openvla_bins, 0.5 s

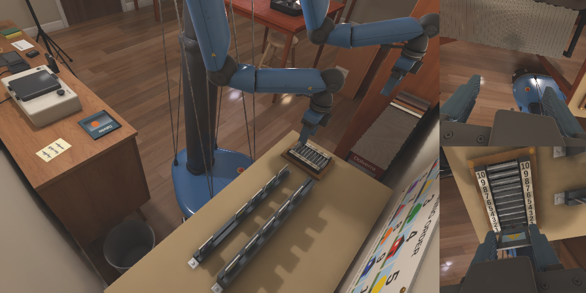R 310 -39 929, -6 67 74, -69 50 -51, 49. L 642 -224 984, -5 68 73, -69 50 -52, 94. Base. Camera 739, 5 -68 -73

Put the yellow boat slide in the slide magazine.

127 136 136 128 128 128 122 128 128 128 128 128 128 255 128 128 128
